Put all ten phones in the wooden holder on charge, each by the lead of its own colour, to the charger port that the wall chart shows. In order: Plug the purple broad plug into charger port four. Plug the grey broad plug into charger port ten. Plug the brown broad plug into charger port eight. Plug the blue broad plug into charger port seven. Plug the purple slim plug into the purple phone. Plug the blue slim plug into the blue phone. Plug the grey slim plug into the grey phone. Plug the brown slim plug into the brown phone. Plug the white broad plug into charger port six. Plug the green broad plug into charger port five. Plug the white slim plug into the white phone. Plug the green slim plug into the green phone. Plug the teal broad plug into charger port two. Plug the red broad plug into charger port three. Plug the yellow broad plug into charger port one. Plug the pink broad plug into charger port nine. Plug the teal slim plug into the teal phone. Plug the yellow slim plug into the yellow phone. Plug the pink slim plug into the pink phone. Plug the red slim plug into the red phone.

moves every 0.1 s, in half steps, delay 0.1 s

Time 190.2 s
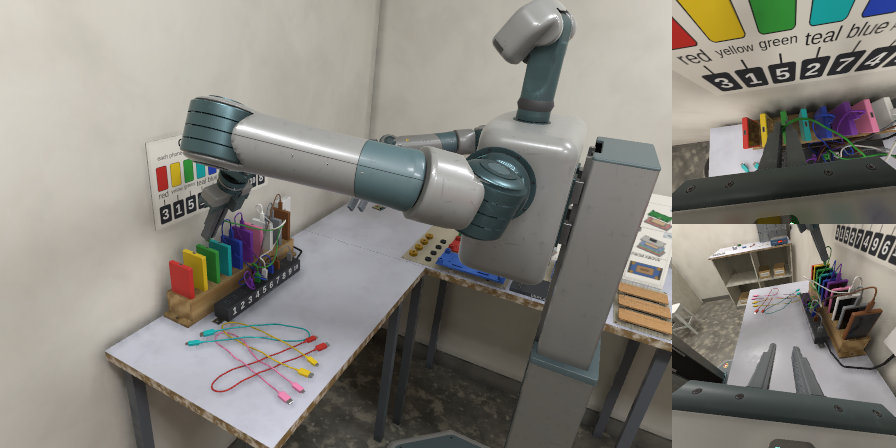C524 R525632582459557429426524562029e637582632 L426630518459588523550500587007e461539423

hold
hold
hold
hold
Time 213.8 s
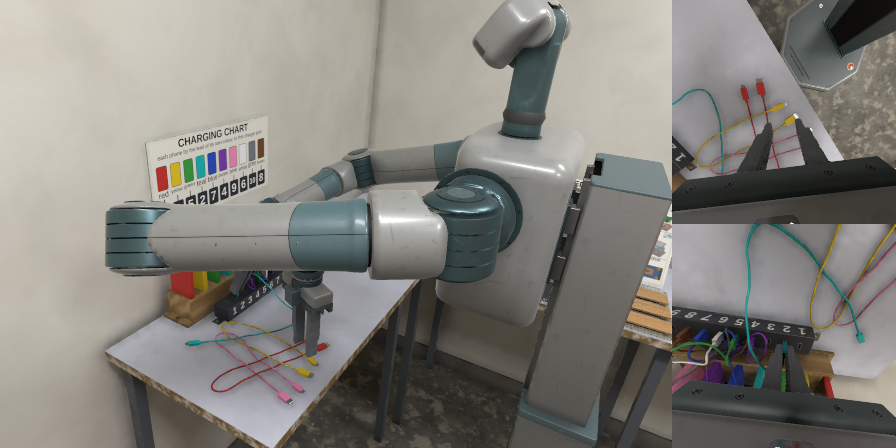C524 R445664509465591520450500413007e526590556 L494664454500600501557501418042e441570394

R499508502491500488500
hold
hold
hold
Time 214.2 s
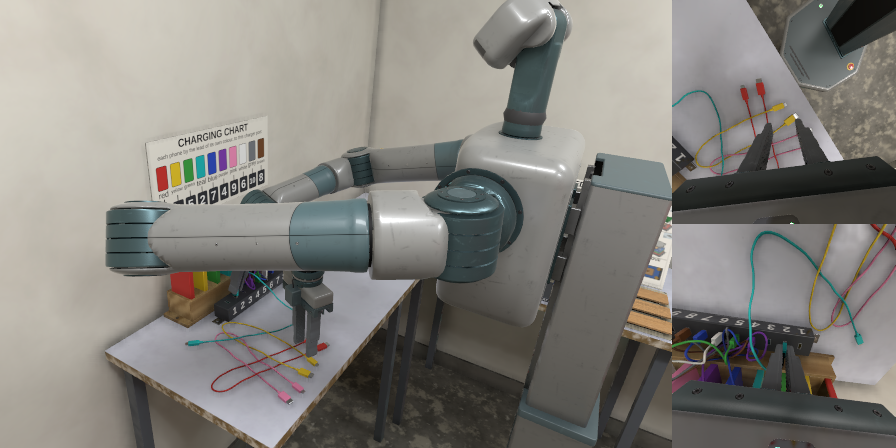C524 R444665509473595515450499413007e525589555 L495664454500600501557501418042e441570394

hold
R502514501
R502520501
R502526501
R502530501 L500500500
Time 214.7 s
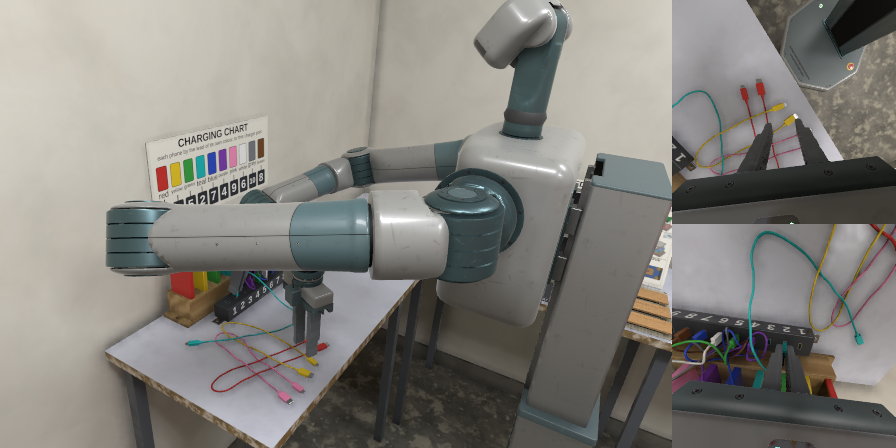C524 R444665509473595515450499413007e525589555 L495664454500600501557501418042e441570394

R502528501
R503522499
R502510501
R502500501
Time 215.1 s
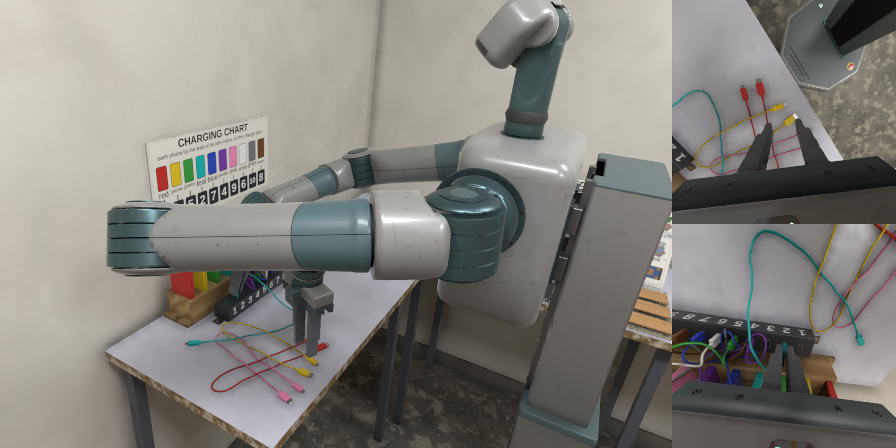C524 R444666509473595515450499413007e525590555 L495664454500600501557501418042e441570394

R502496501
hold
hold
R503496499502500501500
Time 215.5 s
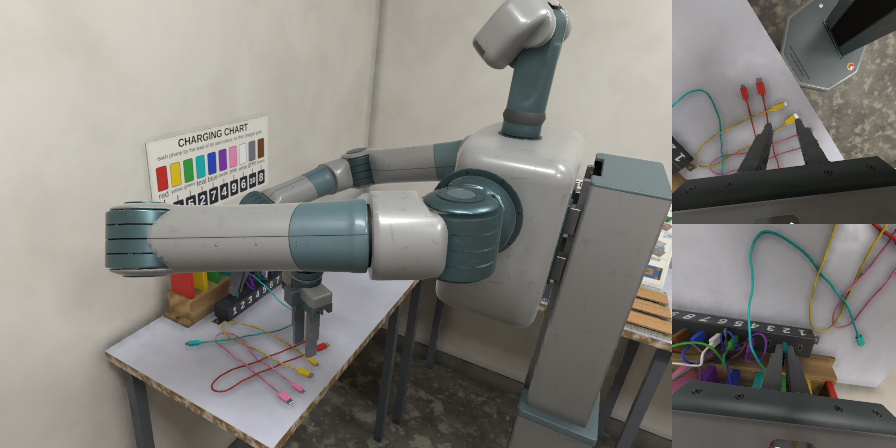C524 R444666509474595514450499413007e525589555 L494665454500600501557501418042e441570394

hold
hold
R503496499500500500511 L503498499500500500488
hold
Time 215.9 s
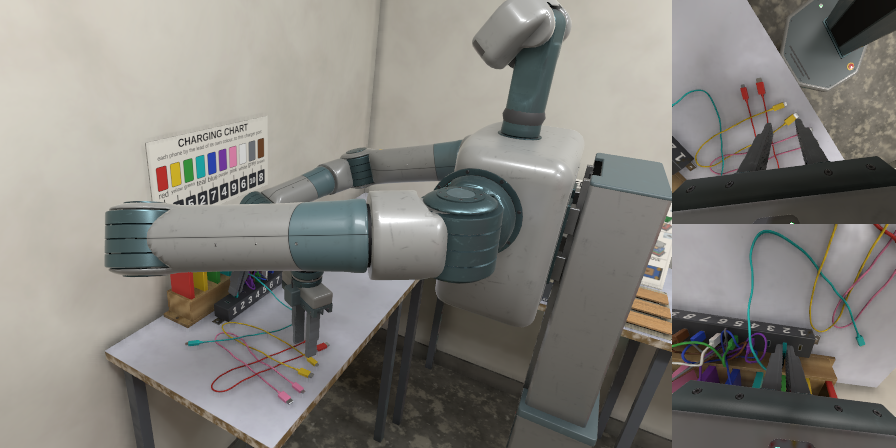C524 R444666509474595515450500413007e525589555 L494664454500600501557501418042e441570394

hold
hold
R502496501
R504488500
R509474496
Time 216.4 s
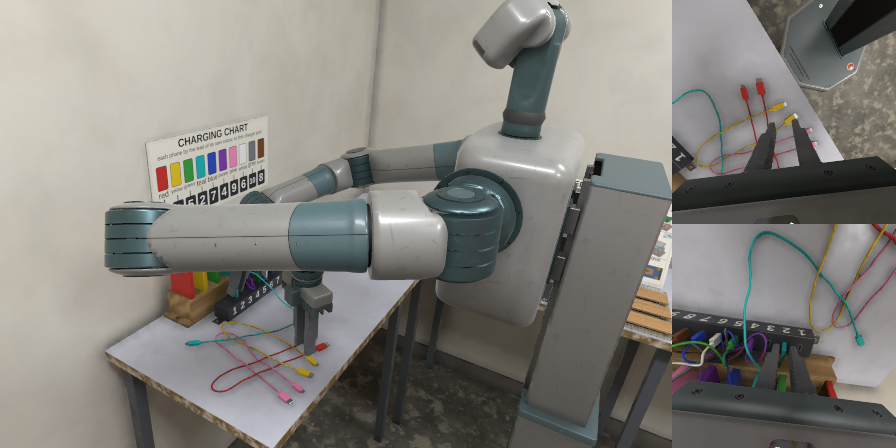C524 R444666509474595515450500413018e525589555 L494664454500600501557501418030e441570394

R520450491
R530428485
R550408474
R569400467500500500508 L505500503e502512501
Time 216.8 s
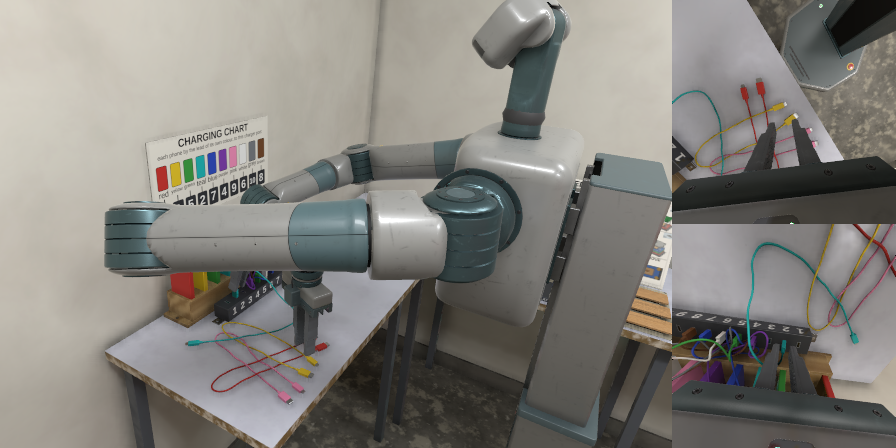C524 R446660508473595515450499413018e525586556 L494664454500600501557501418030e441570394

R590398468 L511502516e504530509
R604402479 L523506535499500502512e509564524
R615412511 L541510567499498502500e525614552
R620424544 L558516593e540644578
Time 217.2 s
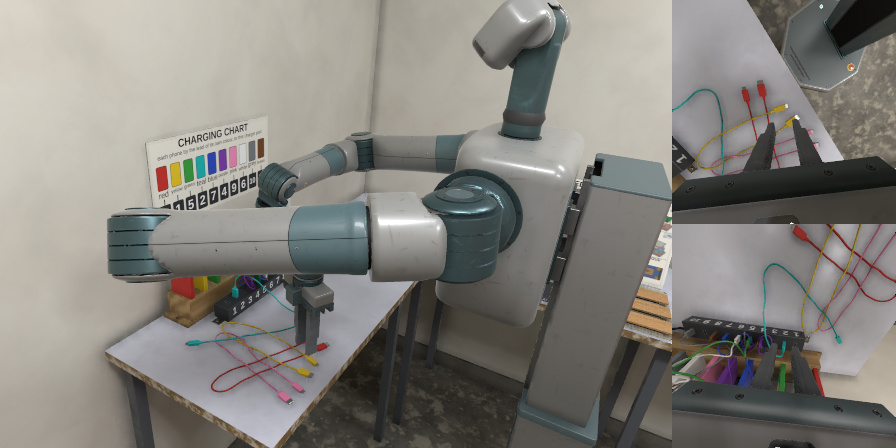C524 R458644503473595515450499413026e527578561 L495665456500600501557500418042e442574395

R621436570 L565516602498498499500e551644586
R613446580 L560514594e551618582
R591458566 L541510567500498500500e539578559
R564470548 L526506539e525544536
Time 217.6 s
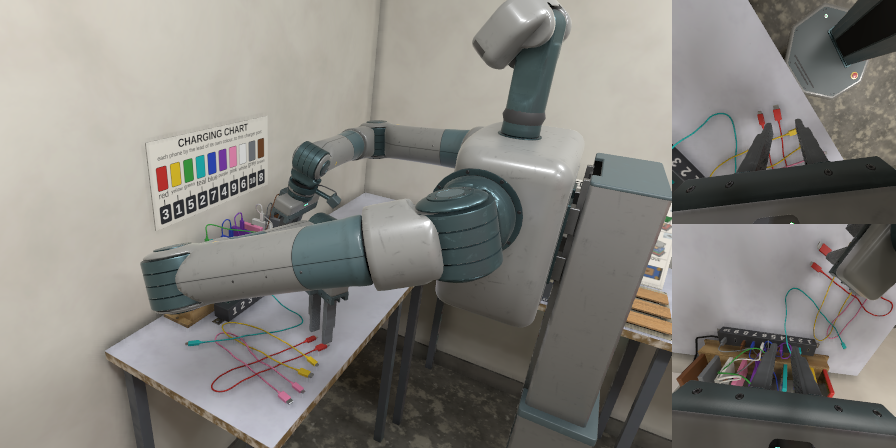C524 R476633512472595515450499413026e539572574 L504667471500600499558499419042e448595408

R537484524
hold
R506496501
hold
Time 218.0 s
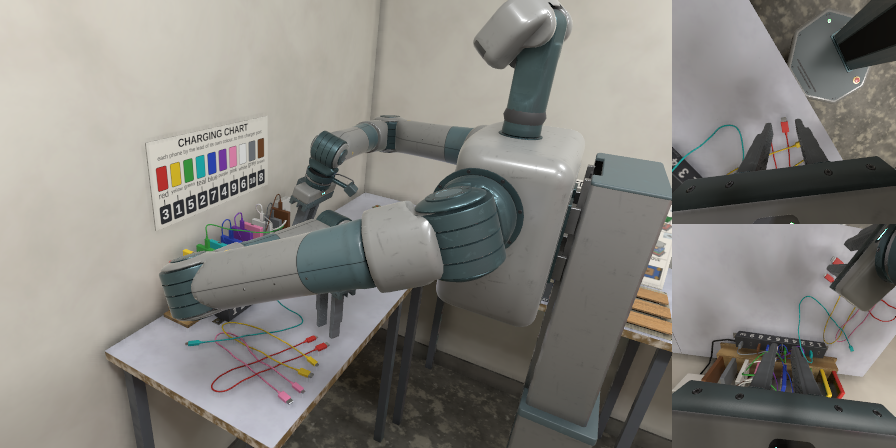C524 R484630518473595514450499413026e546570580 L507668476500600499559499419042e451600413

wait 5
R502498497
hold
hold
R503500495497500501500 L501508498500500500486
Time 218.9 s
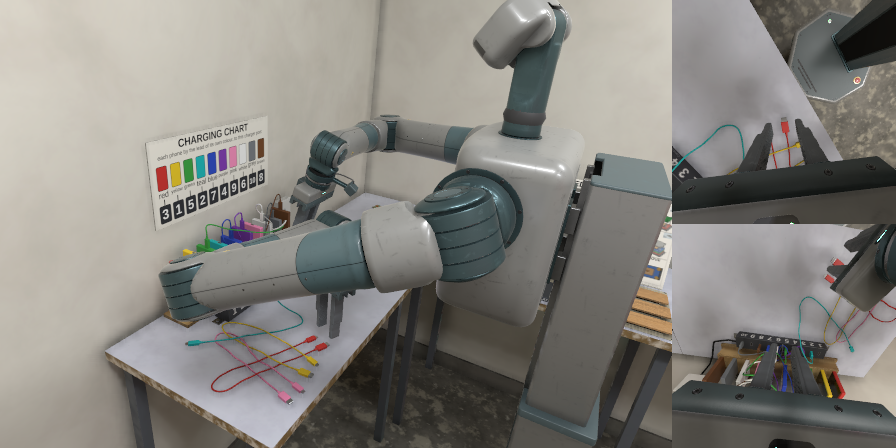C524 R484629518473595515450499413026e546570580 L507668476500600500559500419042e451600413

R508500491490500501500 L501520498500498500500
R515502483481498500500 L501538498
R521502477474496501500 L501550498502496501500
R525502473467494501500 L501550498
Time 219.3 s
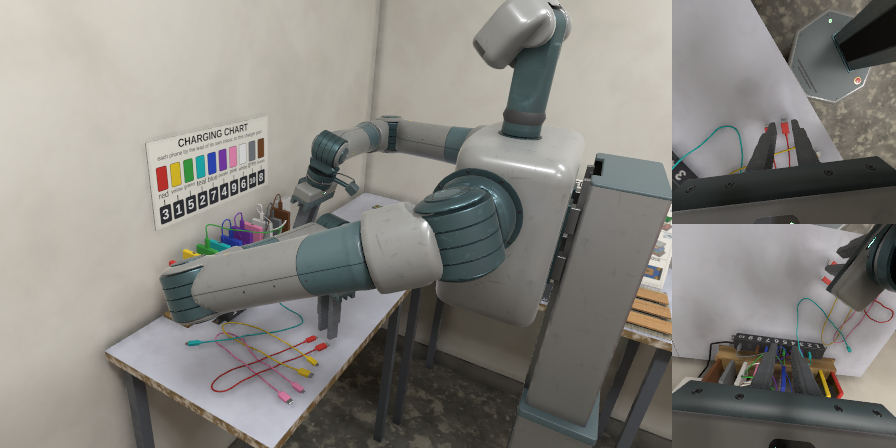C524 R485630517473596511450496413026e548571581 L507671476500600500559499419028e452602412

R527502470463494503500 L501542498
R527500470460494504500 L501528498
R529502468460496501500 L500516500
R529502468460494501500
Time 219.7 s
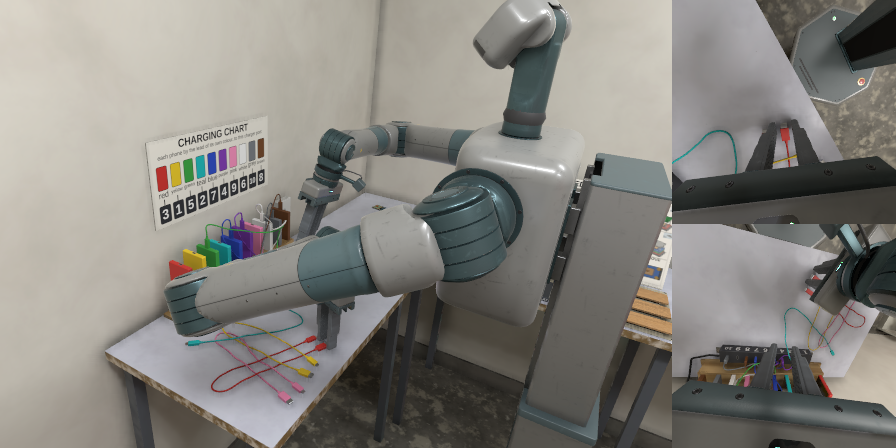C524 R489630512472595489454477415026e560577587 L507679476500600500560500420028e454607410

R528500465460494501500 L501502498500500500472
R530500466458494503500
R529498468460496504500 L501498498
R524498472463496503500 L501486498
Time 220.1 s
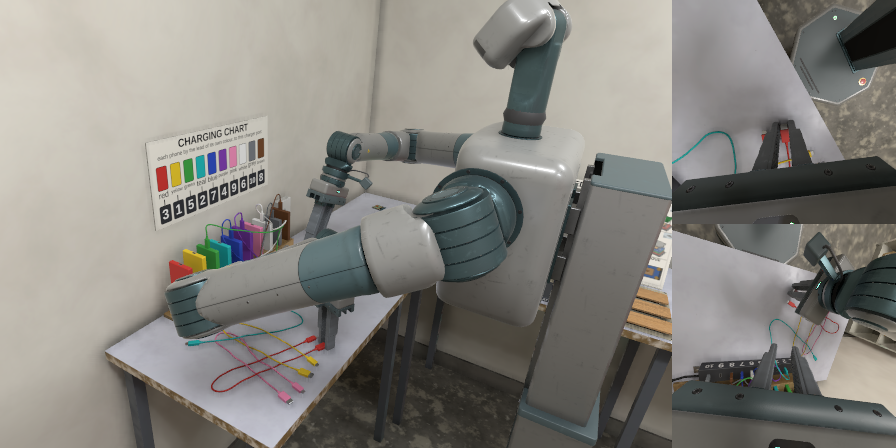C524 R493631507472591470456460419026e568581590 L507679476500600500560500420015e454607410

R522498476470496503500 L501472498500502500500
R516498481478496501500 L498452499503508499500e485466502
R510498487487498502500 L492440502507518497500
L481438508515538495500
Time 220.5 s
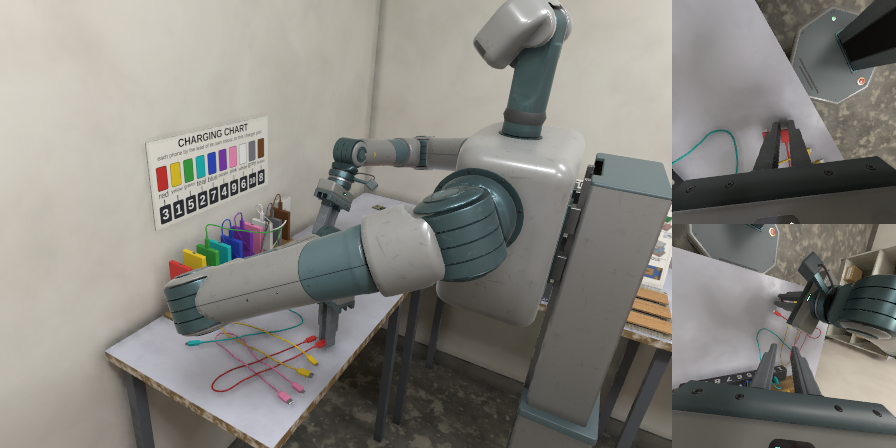C524 R497631504472584454458446427026e577586592 L507676476500600500559500419015e453605410

R503498495497500501500 L473446510523558493500
L464456513530576492500
L461462514536586494500e470448410
L460466516540590496500
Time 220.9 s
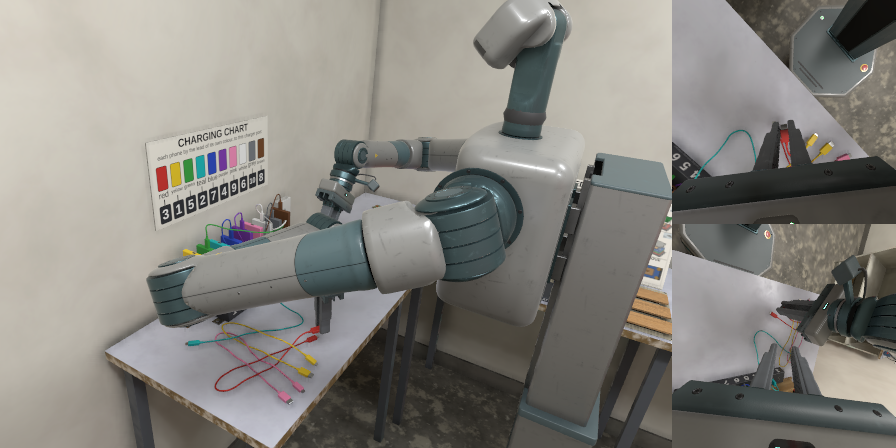C524 R497631503472583451459444428026e578587592 L503667477504599510536507407015e448597404

L457466516544590501500
L457466516546590505500
L456466518548590510500e491466406
L456466518550588514500e495468411
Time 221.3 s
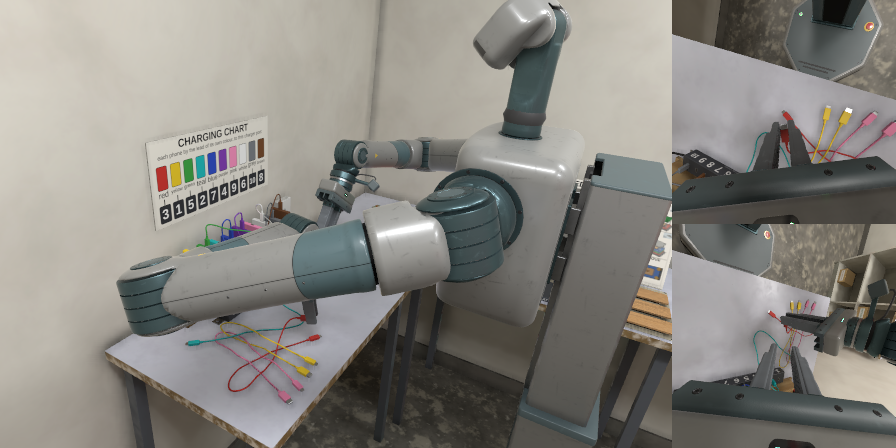C524 R497631503472583451459444428026e578587592 L497662480515595527489528405015e445590389

L457466516552586518500e498468417
L457464516555584521500e502474419
L455464517557580525500e505478426
R499498497 L457464516558576528500e508486432
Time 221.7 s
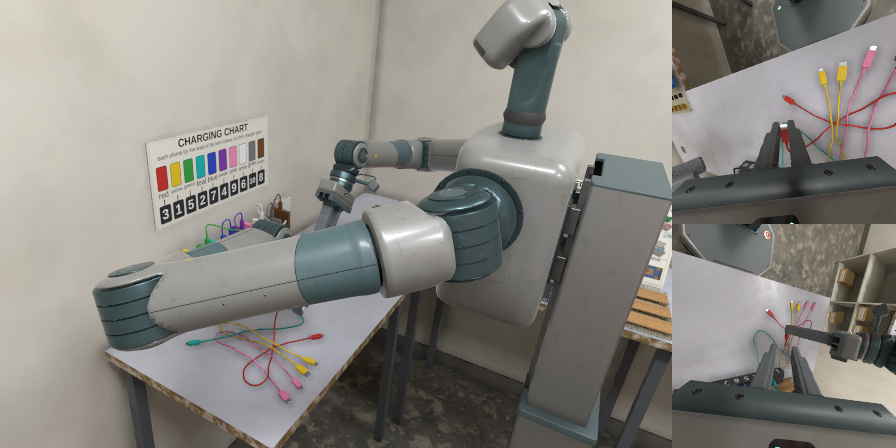C524 R497631503472583451459444428026e578587592 L490657483524587543445548432015e444585375

R497500493 L458466515560572529500e510492441
R489508479 L461466514559566531500
R479514464 L461466514558562532500
R468522453 L461468514558558535500
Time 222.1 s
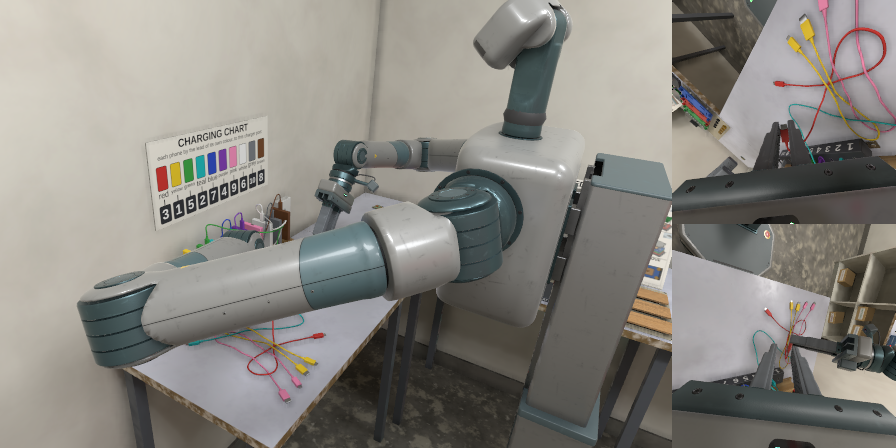C524 R496631502472583451459444428026e577587592 L483652485532576557418553476015e446583365

R457530451 L465470516557554537500
R450538456 L468476518556548536500
R449538469 L481486524545538530500
R454536484 L492496528533528522500
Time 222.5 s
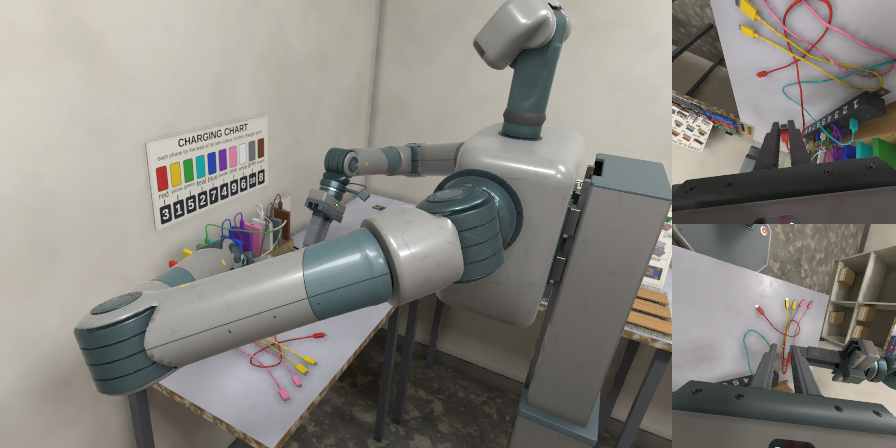C524 R490636495472583451459444428026e568592588 L477648488538563567409537517015e448587359

R464528494 L503504525520516514500
R475520499 L508506519
L507504511
hold
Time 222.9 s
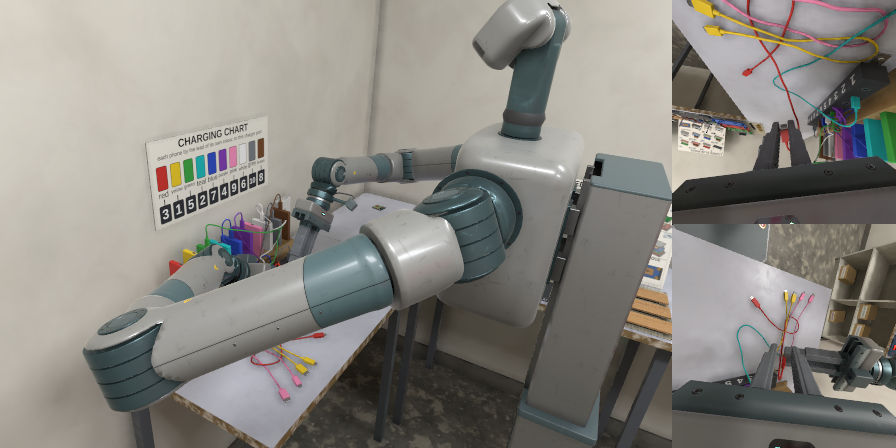C524 R483641493472583451459444428026e563595584 L476648492541557571409525533015e450593360

hold
hold
R497500501
R492504502 L503498499
R483508506
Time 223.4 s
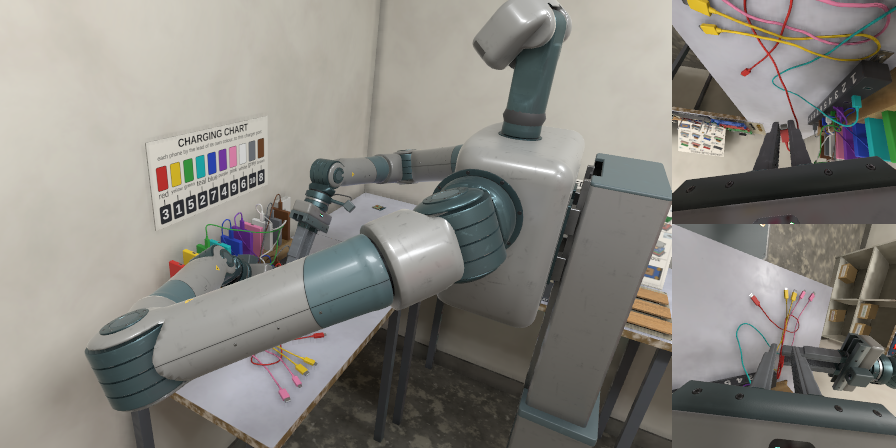C524 R482641493472583451459444428026e563595584 L476648492541557572409524533015e450593361

R474512508
R472512509
R473512510
R480510506
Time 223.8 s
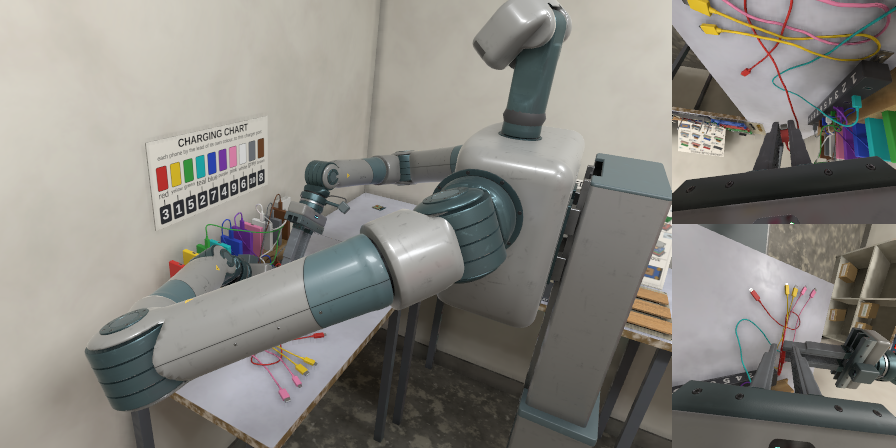C524 R479643494472583451459444428026e561596583 L476648492541557571409524533015e450593361

R486506503
hold
hold
hold
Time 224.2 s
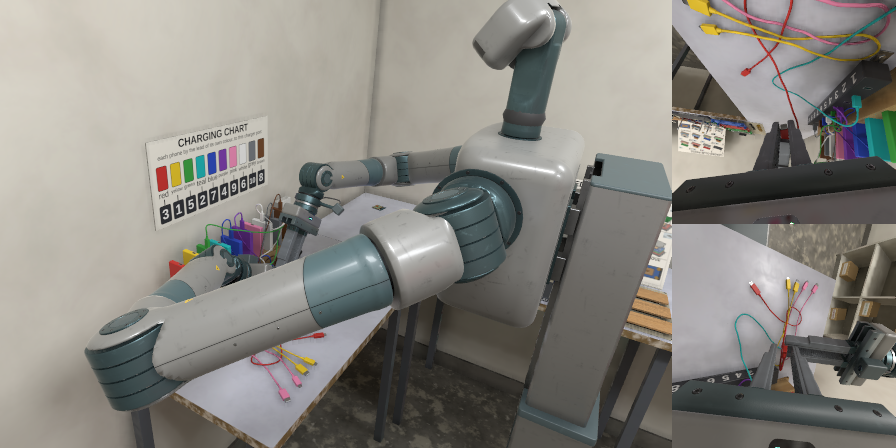C524 R476645495472583451459444428026e560596582 L476648492541557571409524533015e450593361

R502498501500500500474
hold
hold
R502500501
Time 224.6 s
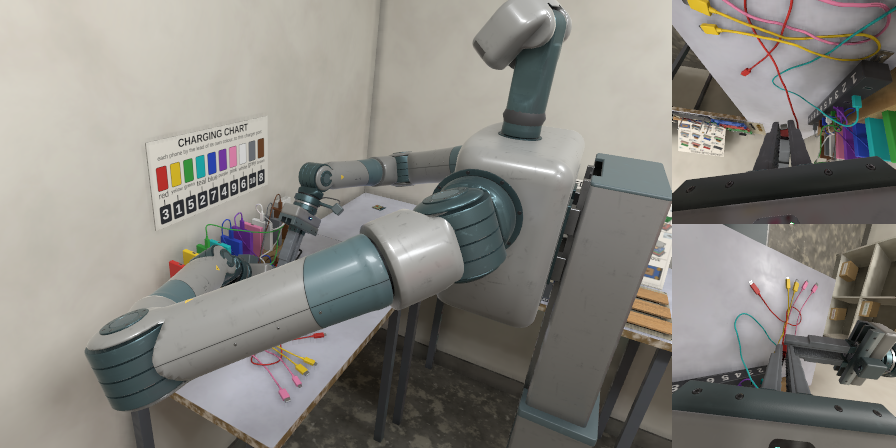C524 R476645495472583451459444428007e560597582 L476648493541557572409524533015e450593361

hold
hold
L503498499500500500515
hold
hold
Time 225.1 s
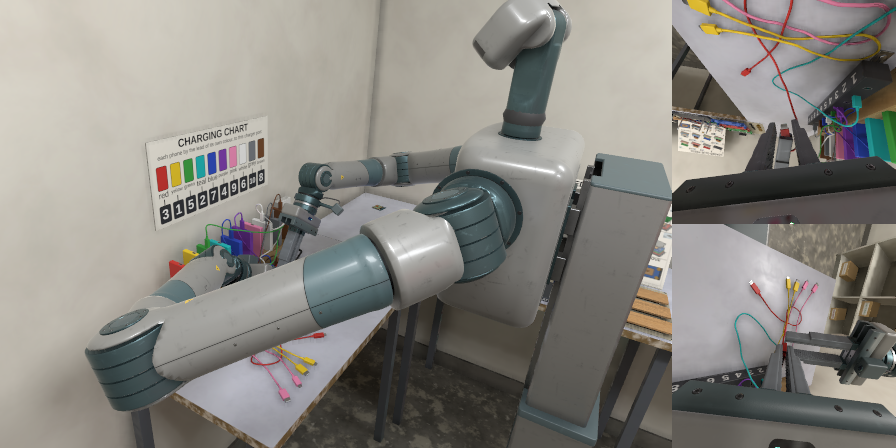C524 R476645495472583451459444428007e560597582 L476648493541557572409524533030e450593361

hold
L498496492
L493490477
R499498502503500502500 L489488456492496498500
R491502507511502502500 L494488433479488497500
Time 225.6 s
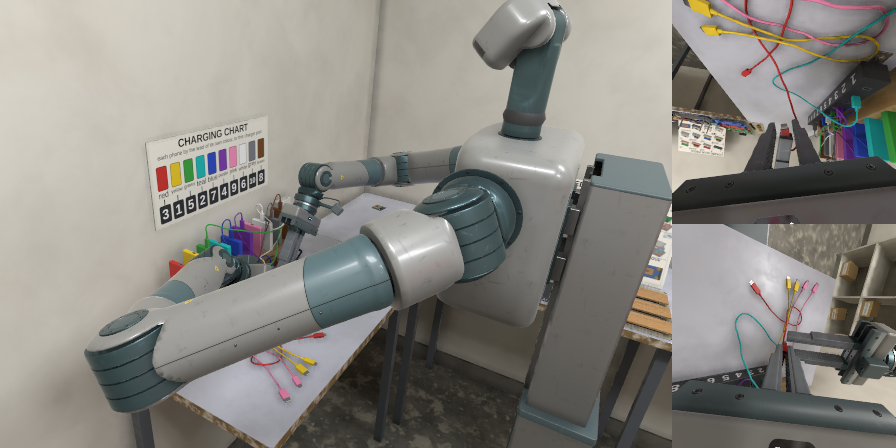C524 R476645495472583451459444428007e560597582 L476648491541557571409524533030e450593360

R478508517521504503500 L506498424464480494500e490426470
R460514532538508507500 L520512424451470492500e483414490
R444520546550512509500 L533524429442464491500e479422511
R431524557564514510500 L540530433437458492500e482452526
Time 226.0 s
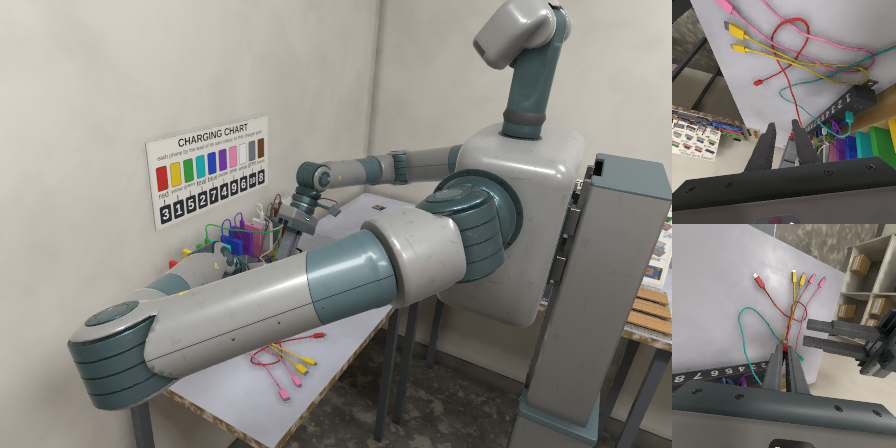C524 R472646497470586460458450424007e557595580 L476647481537566565407531520030e449584354

R421524565572516513500 L544532435436454494500e486484536
R418524567575516515500 L545534434434448498500e487508548
R418526567575516515500 L548536428431440503500e485516568
R430530558563512515500 L552536426429434509500
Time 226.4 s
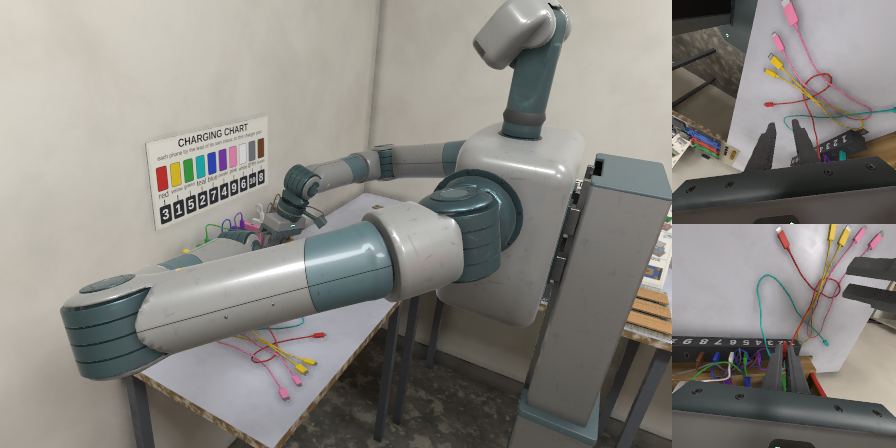C524 R461651507463593494454477414007e543589573 L482653470526584547408536486030e447579357

R445536544545508511500 L554534423429428513500
R465540530528506508500 L553536424436430517512
R480538518 L549538429445438518500
R489530510 L541542443457452516500
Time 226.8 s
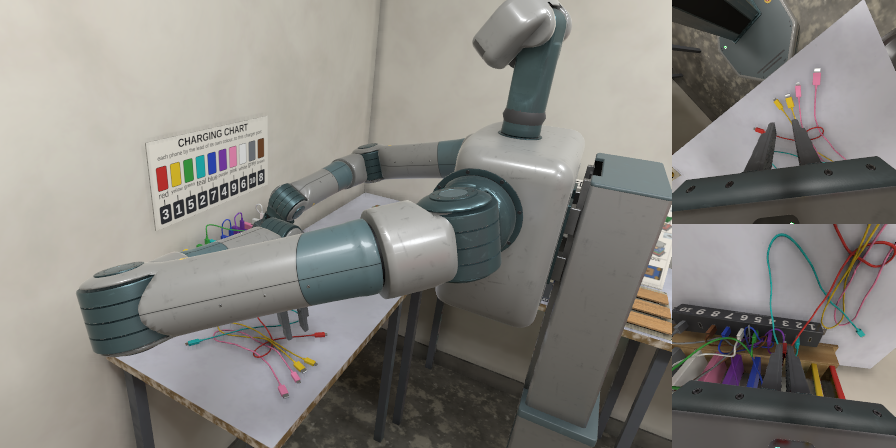C524 R450657515458588524450499413007e532589563 L491660457508598515422516439042e444583376

L532546459472468511500e502536559
L520542475e506528536
L513532487
L506518494
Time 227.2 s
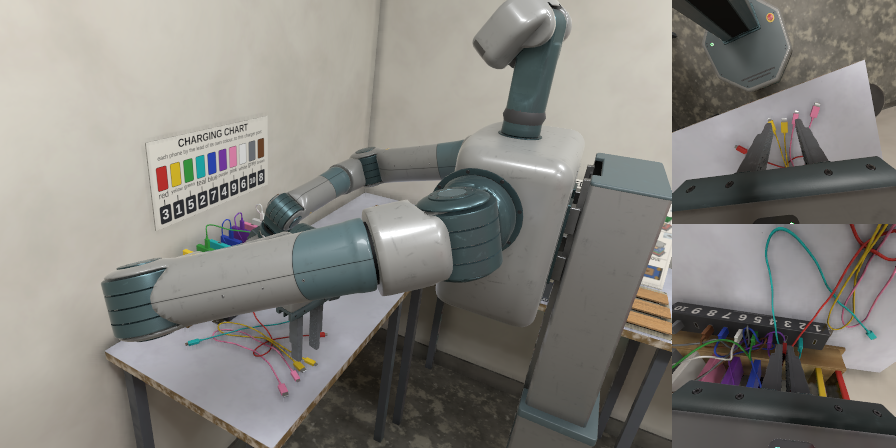C524 R449660516457587525450500414007e532591563 L496667450500600501434501425042e444588383

hold
hold
hold
hold
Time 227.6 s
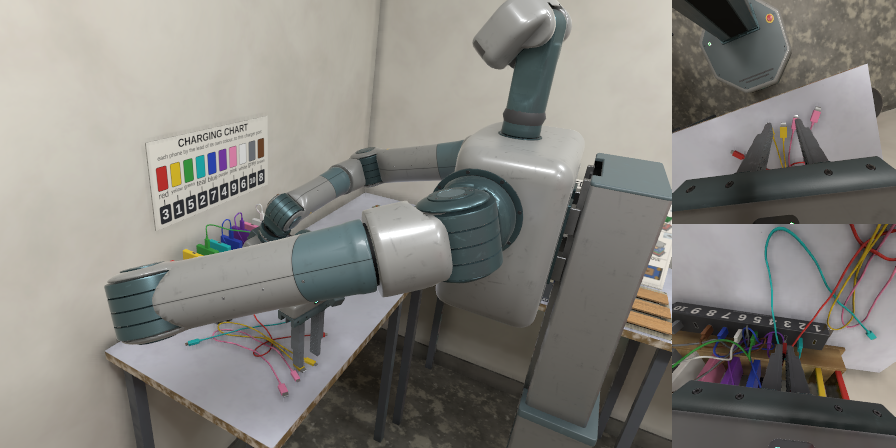C524 R449660515457587525450500414007e532591563 L496668450500600501434501425042e445589384

hold
hold
R503498502
L503498502
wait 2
L502500501
hold
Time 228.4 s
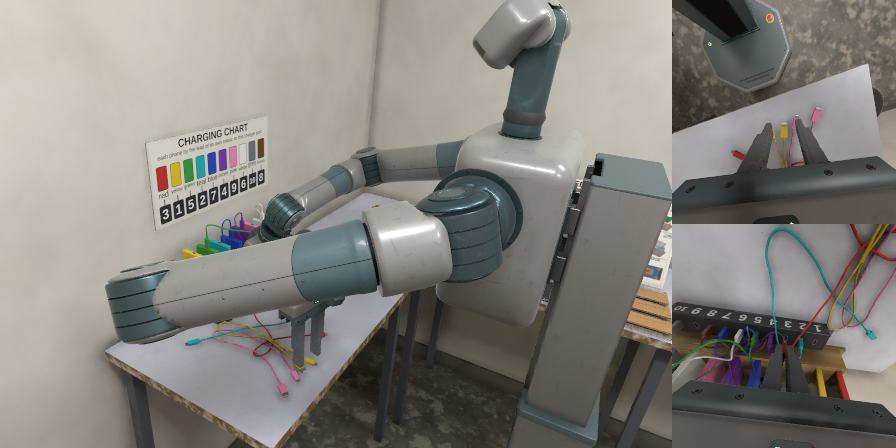C524 R449660516457587525450500414007e532591563 L496668450500600501434501425042e445589384

hold
R498502492
R496504484
R497510482
R498512487
R500514496
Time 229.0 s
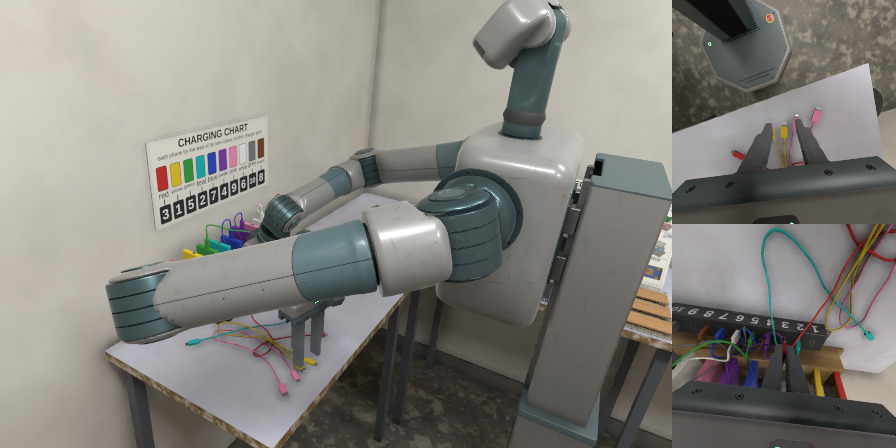C524 R448661514457587525450500414007e531591561 L496668450500600501434501425042e445589384

R501512498
hold
hold
R502500504
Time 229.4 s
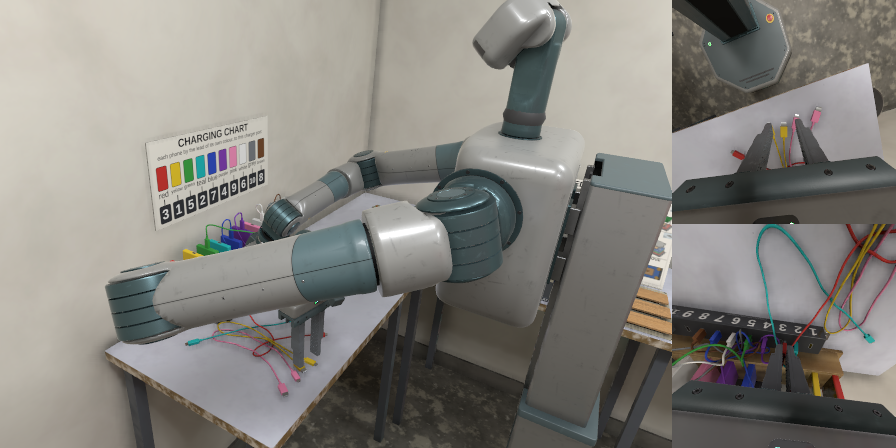C524 R448663513457587525450500414007e531592560 L496668450500600501434501425042e445589384

R503500507
R504498512
R504498512
R503498514
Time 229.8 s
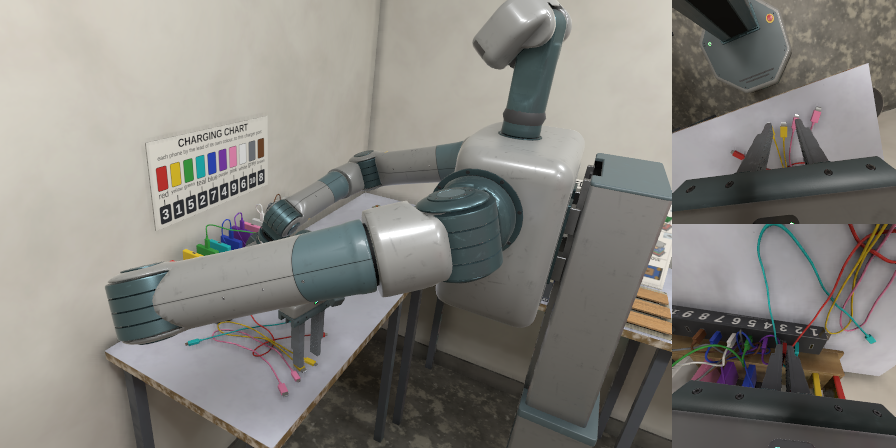C524 R448664514457587525450500414007e532592561 L496668450500600501434501425042e445589384

R504498512
R504498512
hold
hold
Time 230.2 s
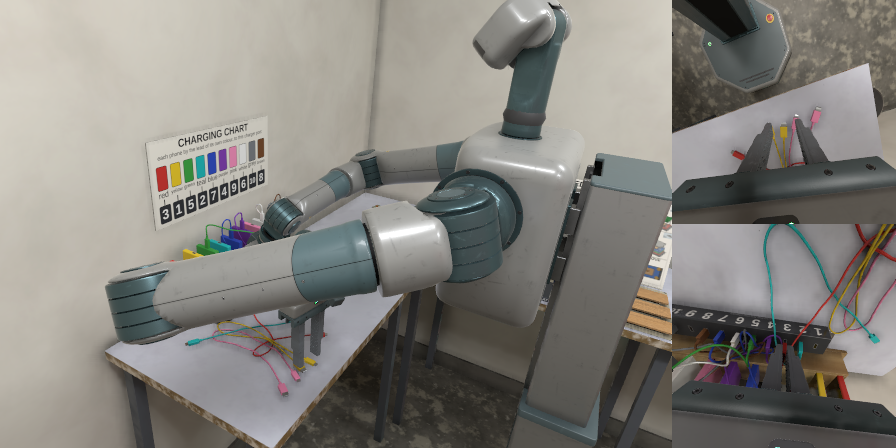C524 R449664516457587525450500414007e533592562 L496668450500600501434501425042e445589384

R502498501
R500498496
hold
R500502496
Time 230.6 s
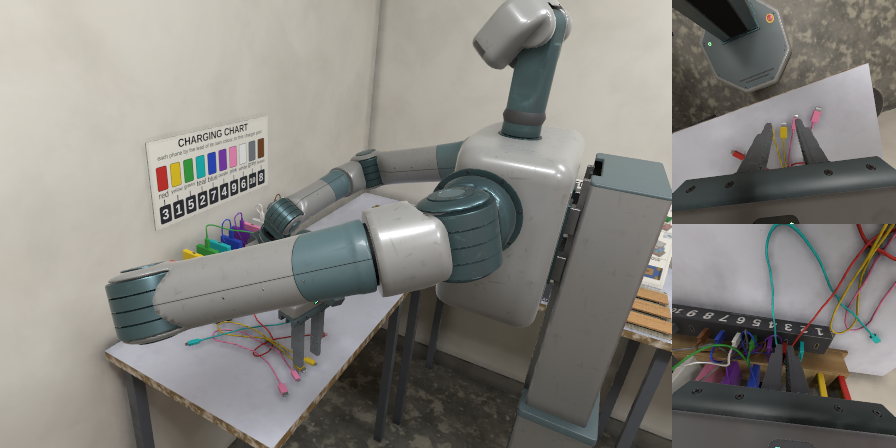C524 R449664516457587525450500414007e533592562 L496668450500600501434501425042e445589384

R502506497
R504506498
R505504499
R507502497
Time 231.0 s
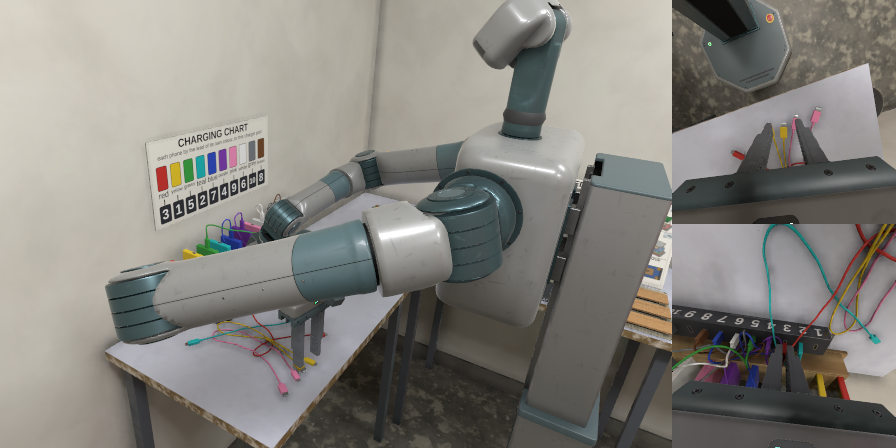C524 R449664516457587525450500414007e532592562 L496668450500600501434501425042e445589384

R507502497498500499500
R507502497496500495500
R507502497495500490500
R504504500488500481500
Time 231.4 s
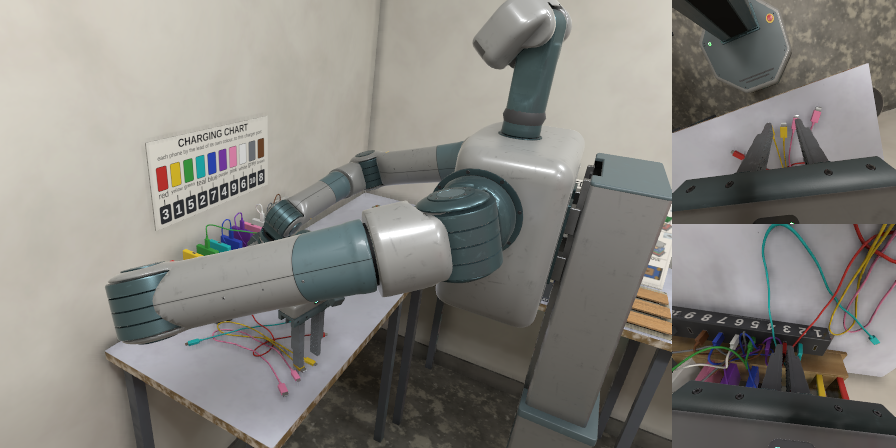C524 R449664515458587525450500414007e533593562 L496668450500600501434501425042e445589384

R502506501484500472500
R499508502484500472500
R499508502487500478500
hold
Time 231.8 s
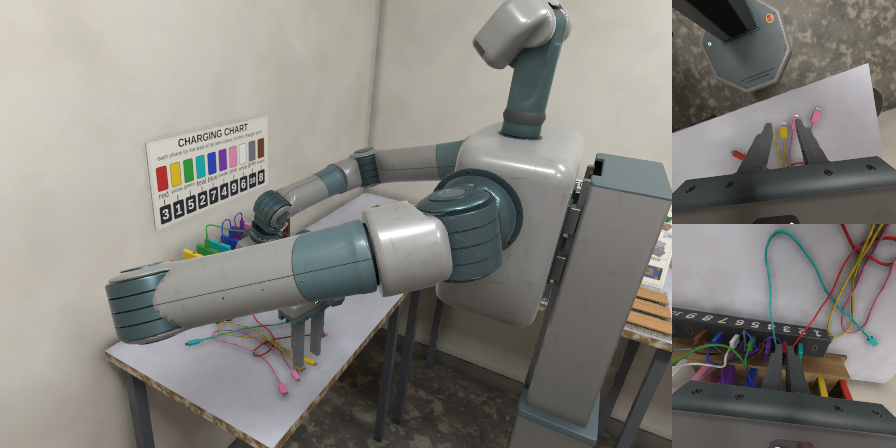C524 R448665516469593518450500414007e531590561 L496668450500600501434501425042e445589384

R502508501
hold
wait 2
R502514501
R502520501499500497500
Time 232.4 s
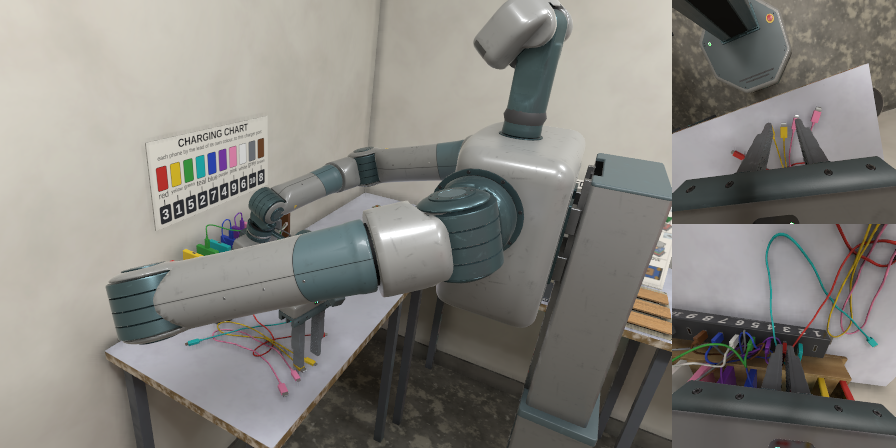C524 R448665516472595516450500414007e530590560 L496668450500600501434501425042e445589384

R502526501
R502532501
hold
R502522501
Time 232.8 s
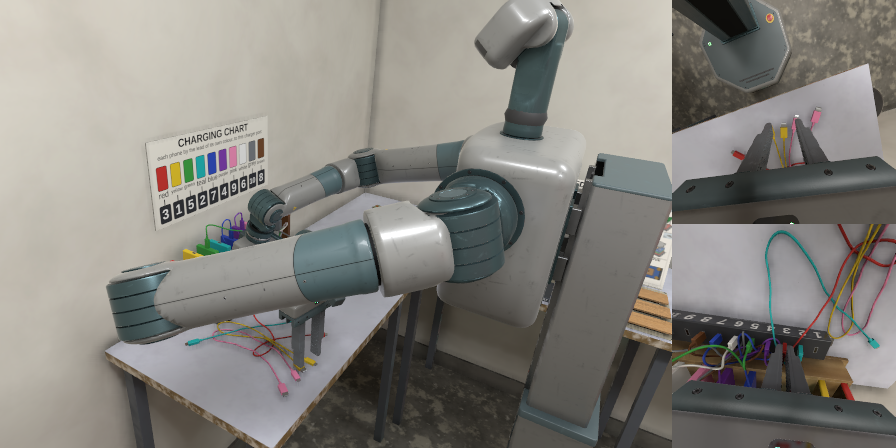C524 R448666516473595516449500414007e530590560 L496668450500600501434501425042e445589384

R502510501
R502500501
R502496501 L500498500
hold
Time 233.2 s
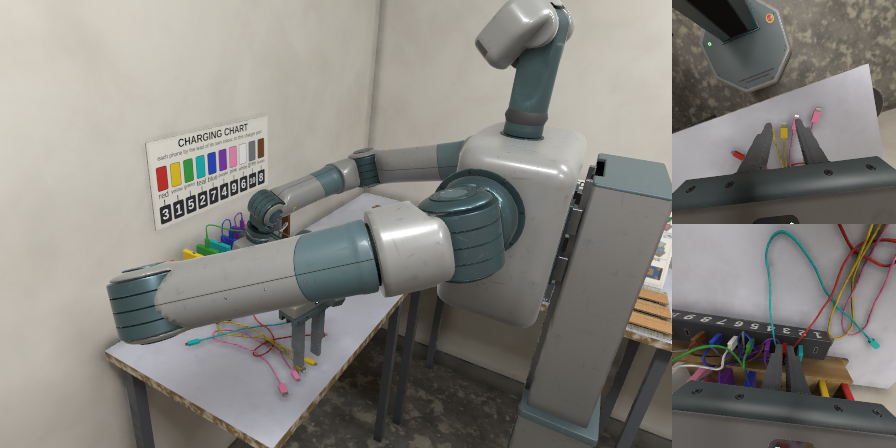C524 R448666516473595516450500414007e530590560 L496669450500600501434501425042e445589384

hold
hold
hold
hold
